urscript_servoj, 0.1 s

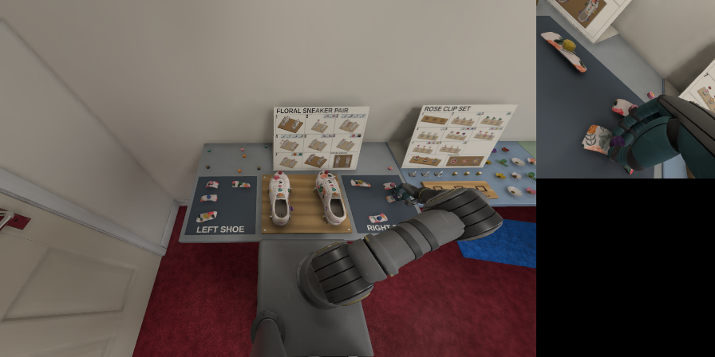R joints 69 60 9 75 48 36 -97, 394 -423 820, 3 4 -100, 100 -9 3, 10, tips 13 28 105, 21 50 105, 5 50 105. Torso joints 576. Base. Head 0 56. Camera 10 158 1536, 56 0 -83, 0 -100 0
servoj([1.2009, 1.0501, 0.1553, 1.3110, 0.8433, 0.6349, -1.6921])
rq_move(223)
set_thumb([0.013, 0.028, 0.105])
set_index([0.021, 0.050, 0.105])
set_middle([0.005, 0.050, 0.105])
set_torso([0.576])
set_base([0.000, 0.000, 0.0000])
set_head([0.0005, 0.9781])

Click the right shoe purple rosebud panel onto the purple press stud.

servoj([1.1983, 1.0125, 0.1501, 1.3326, 0.8383, 0.6461, -1.6753])
rq_move(255)
set_thumb([0.014, 0.042, 0.100])
set_index([0.019, 0.042, 0.103])
set_middle([0.005, 0.045, 0.103])
